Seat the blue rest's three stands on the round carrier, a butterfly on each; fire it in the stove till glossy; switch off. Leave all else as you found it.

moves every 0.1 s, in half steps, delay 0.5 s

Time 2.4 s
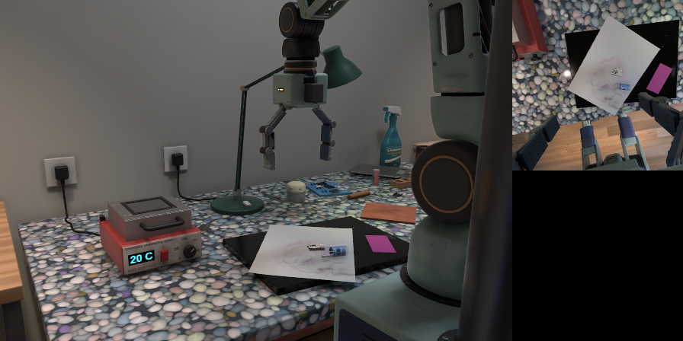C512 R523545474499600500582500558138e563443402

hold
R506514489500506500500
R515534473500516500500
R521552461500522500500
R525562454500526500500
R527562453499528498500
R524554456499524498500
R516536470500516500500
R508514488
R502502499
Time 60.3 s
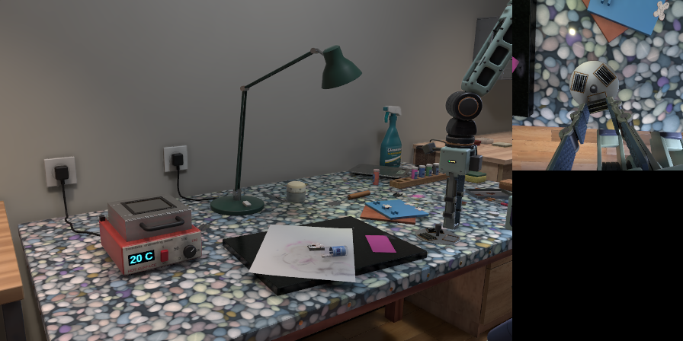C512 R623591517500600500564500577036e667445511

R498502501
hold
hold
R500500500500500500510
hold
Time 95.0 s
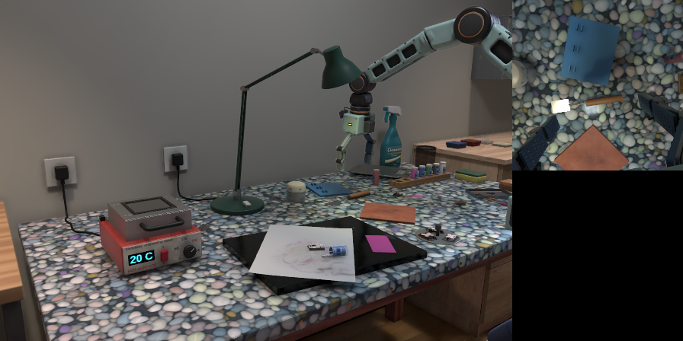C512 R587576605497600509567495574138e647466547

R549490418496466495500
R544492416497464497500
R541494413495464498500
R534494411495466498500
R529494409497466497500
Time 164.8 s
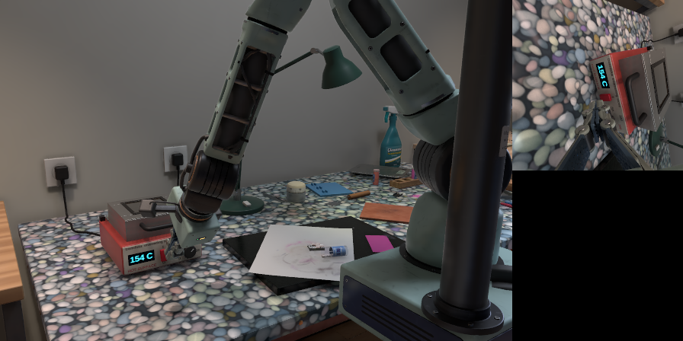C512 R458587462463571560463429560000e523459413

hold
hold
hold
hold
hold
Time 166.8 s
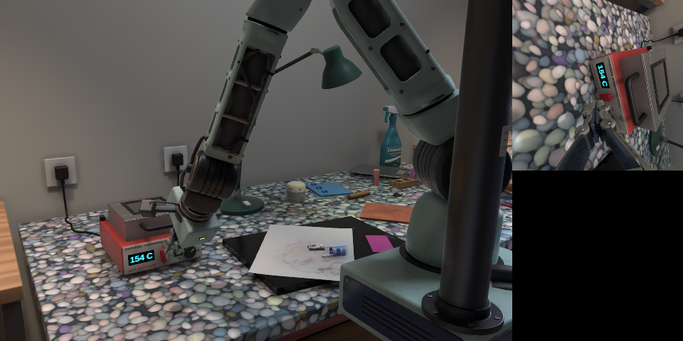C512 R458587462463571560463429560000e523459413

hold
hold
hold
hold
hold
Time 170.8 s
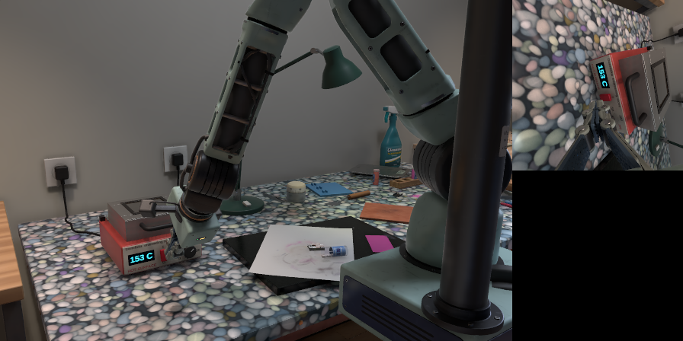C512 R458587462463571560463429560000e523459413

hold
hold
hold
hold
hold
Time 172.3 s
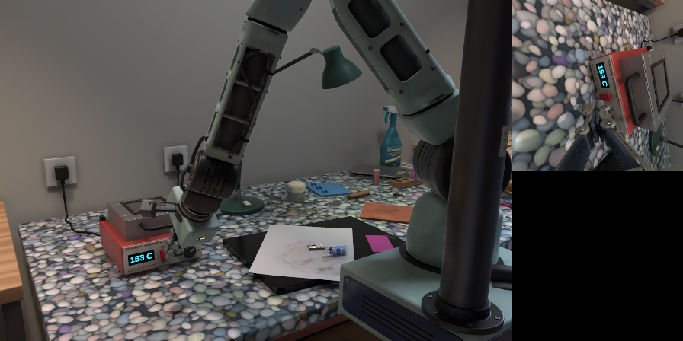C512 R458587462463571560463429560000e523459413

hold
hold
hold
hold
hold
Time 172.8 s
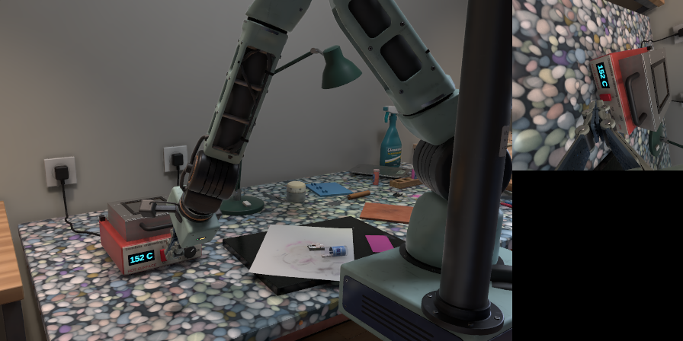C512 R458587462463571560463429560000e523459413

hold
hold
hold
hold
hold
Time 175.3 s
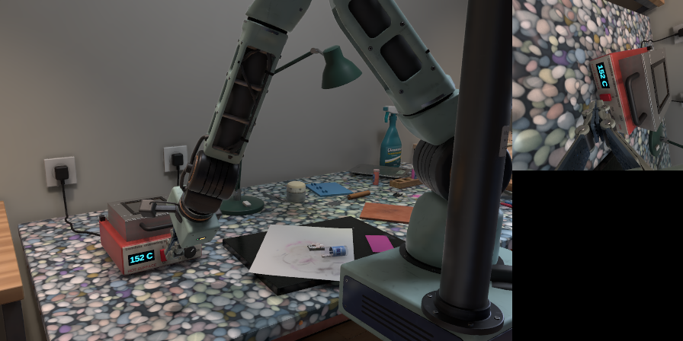C512 R458587462463571560463429560000e523459413

hold
hold
hold
hold
hold
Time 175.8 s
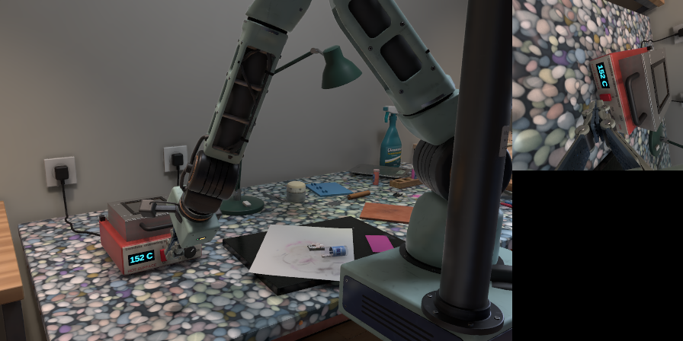C512 R458587462463571560463429560000e523459413

hold
hold
hold
hold
hold
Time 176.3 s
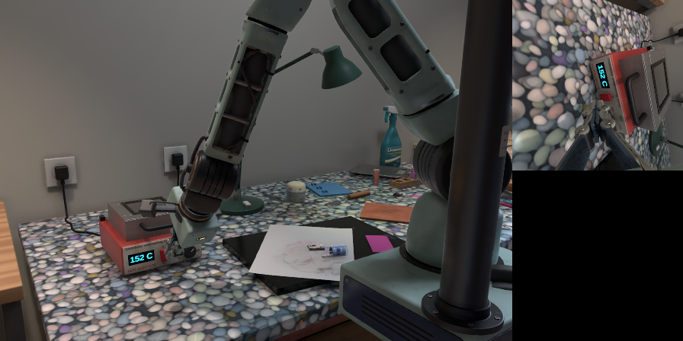C512 R458587462463571560463429560000e523459413

hold
hold
hold
hold
hold
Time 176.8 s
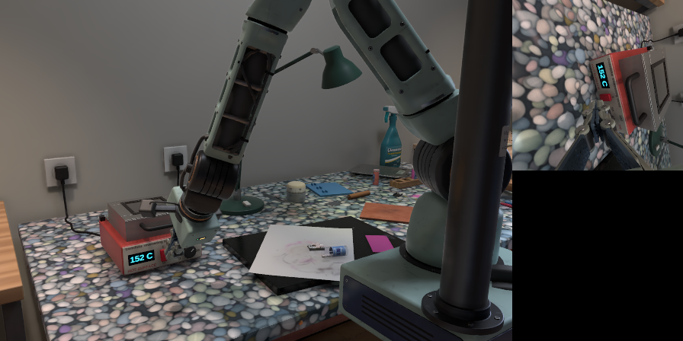C512 R458587462463571560463429560000e523459413

hold
hold
hold
hold
hold
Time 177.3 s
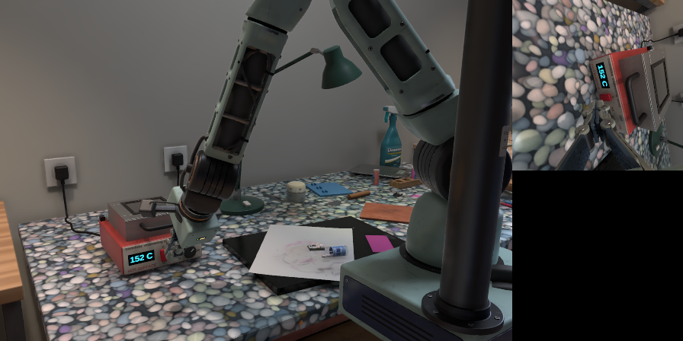C512 R458587462463571560463429560000e523459413

hold
hold
hold
hold
hold
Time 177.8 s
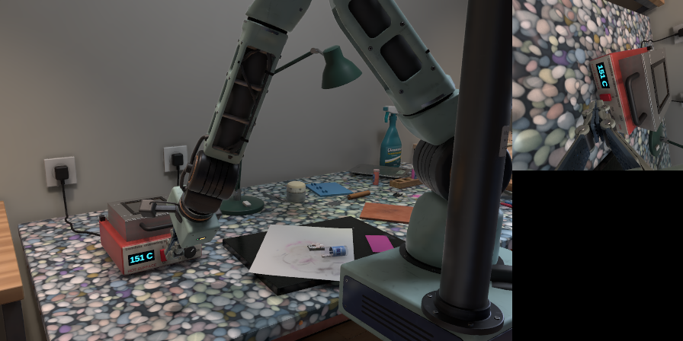C512 R458587462463571560463429560000e523459413

hold
hold
hold
hold
hold
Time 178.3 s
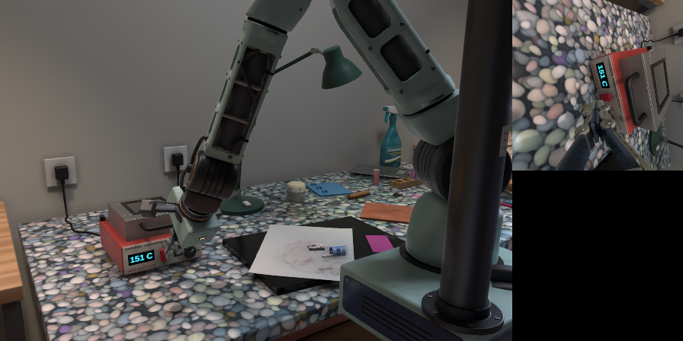C512 R458587462463571560463429560000e523459413

hold
hold
hold
hold
hold
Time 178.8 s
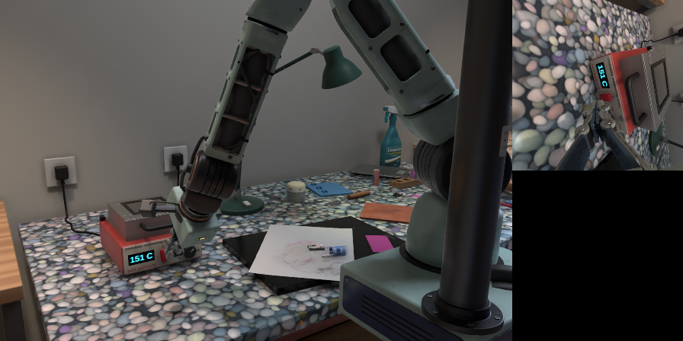C512 R458587462463571560463429560000e523459413

hold
hold
hold
hold
hold
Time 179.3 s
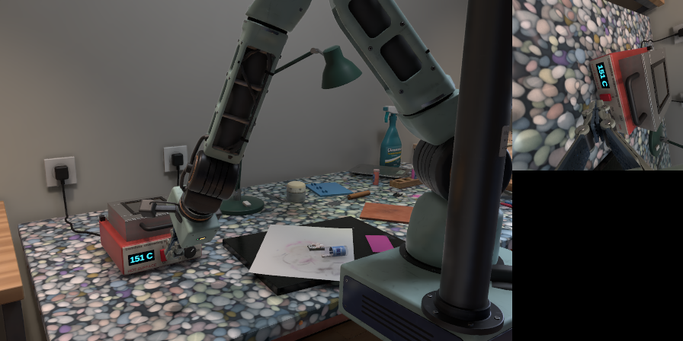C512 R458587462463571560463429560000e523459413

hold
hold
hold
hold
hold
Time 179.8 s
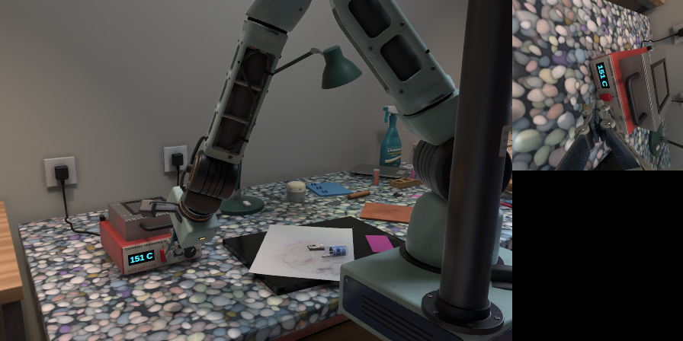C512 R458587462463571560463429560000e523459413

hold
hold
hold
hold
hold
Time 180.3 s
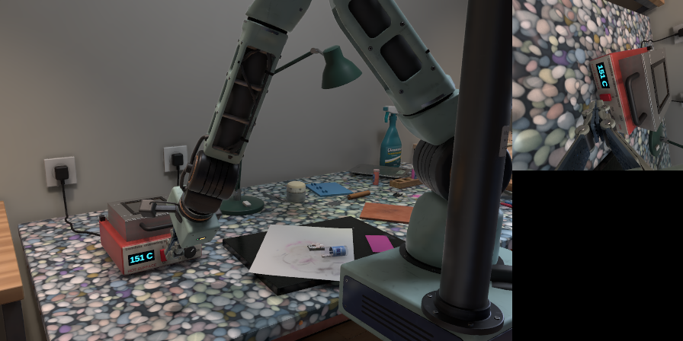C512 R458587462463571560463429560000e523459413

hold
hold
hold
hold
hold
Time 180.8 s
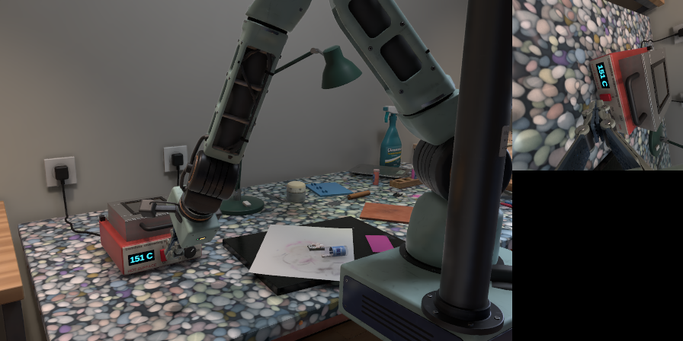C512 R458587462463571560463429560000e523459413

hold
hold
hold
hold
hold
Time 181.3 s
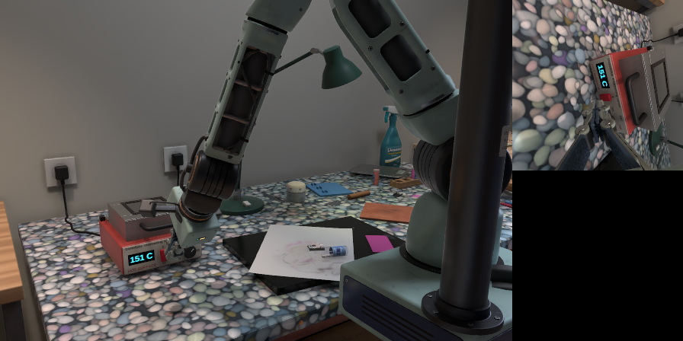C512 R458587462463571560463429560000e523459413

hold
hold
hold
hold
hold
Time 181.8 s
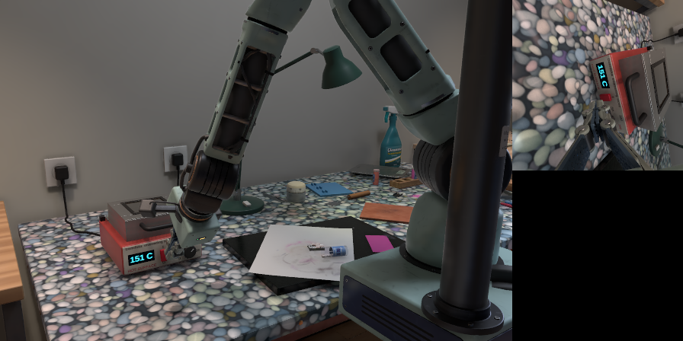C512 R458587462463571560463429560000e523459413

hold
hold
hold
hold
hold
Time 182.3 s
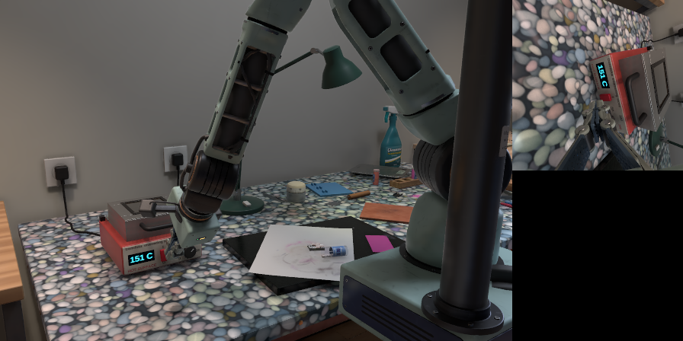C512 R458587462463571560463429560000e523459413

hold
hold
hold
hold
hold
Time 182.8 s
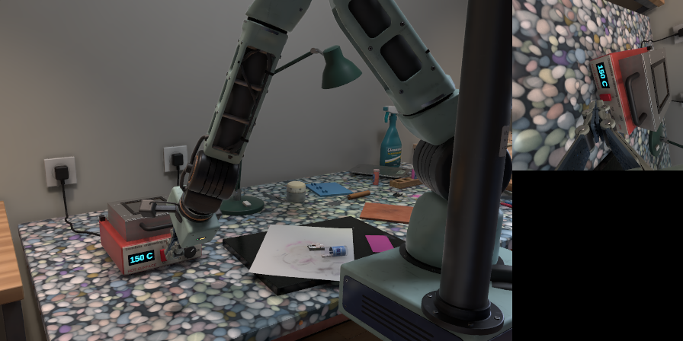C512 R458587462463571560463429560000e523459413

hold
hold
hold
hold
hold
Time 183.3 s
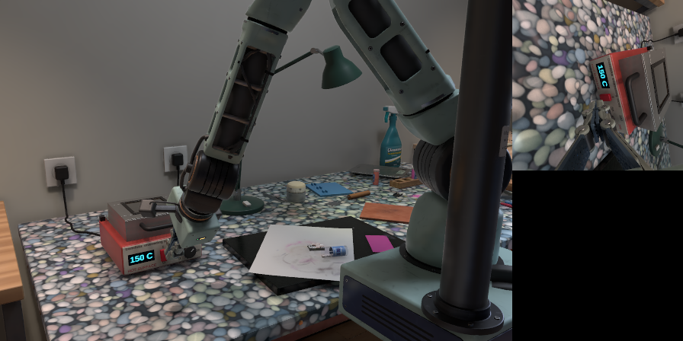C512 R458587462463571560463429560000e523459413

hold
hold
hold
hold
hold
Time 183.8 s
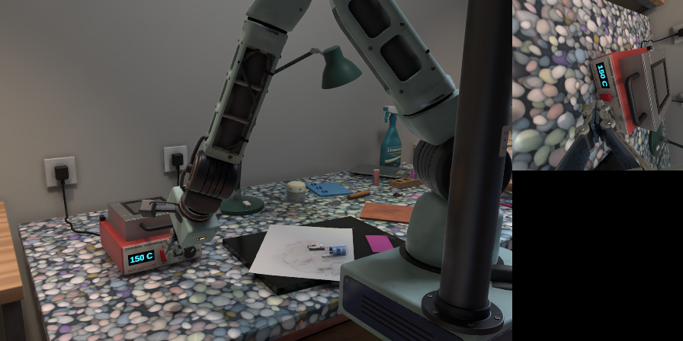C512 R458587462463571560463429560000e523459413

hold
hold
hold
hold
hold
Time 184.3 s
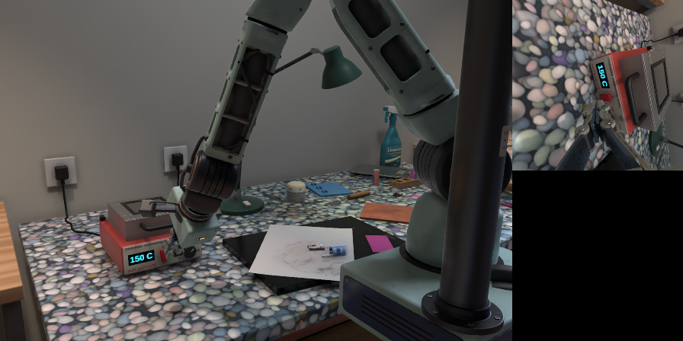C512 R458587462463571560463429560000e523459413

hold
hold
hold
hold
hold
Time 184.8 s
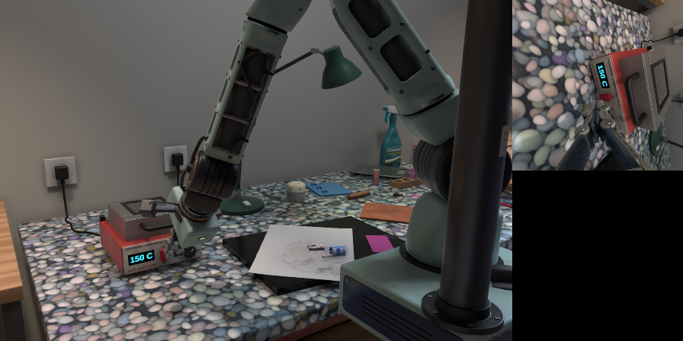C512 R458587462463571560463429560000e523459413

hold
hold
hold
hold
hold
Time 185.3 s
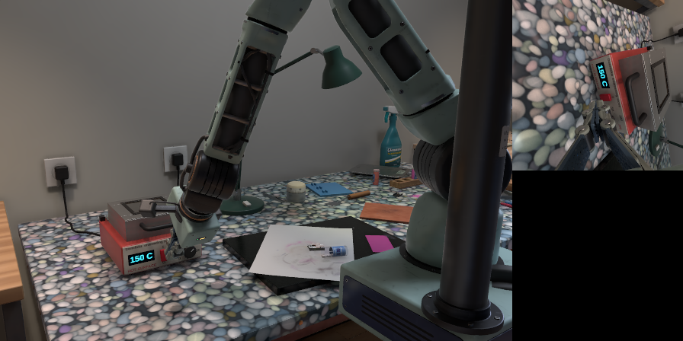C512 R458587462463571560463429560000e523459413

hold
hold
hold
hold
hold
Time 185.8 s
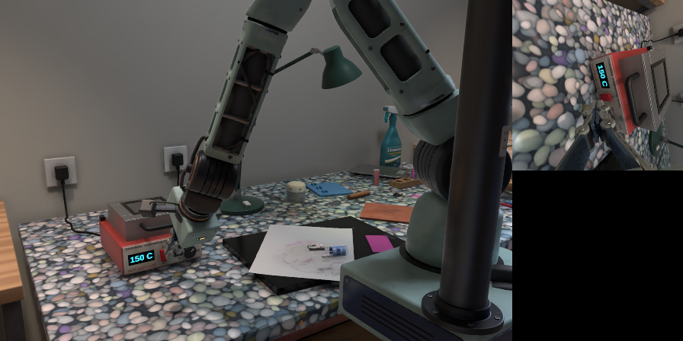C512 R458587462463571560463429560000e523459413

hold
hold
hold
hold
hold
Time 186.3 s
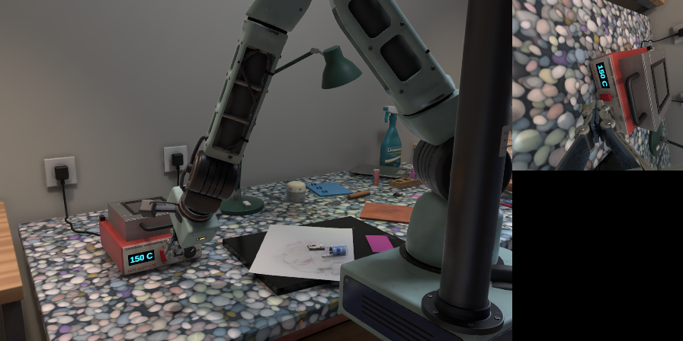C512 R458587462463571560463429560000e523459413

hold
hold
hold
hold
hold
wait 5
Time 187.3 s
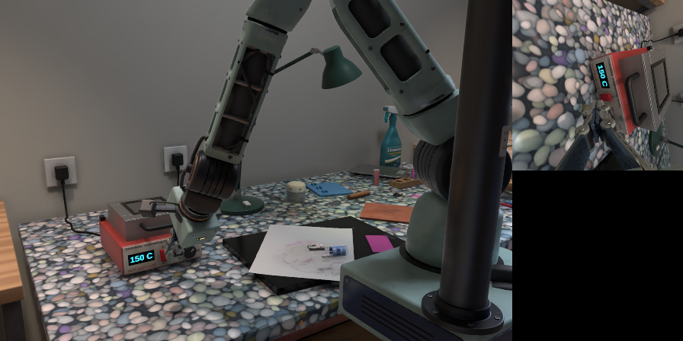C512 R458587462463571560463429560000e523459413

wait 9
R494514511
R487528520
R486532525e467524504
R487524520
R489518515
R491518516
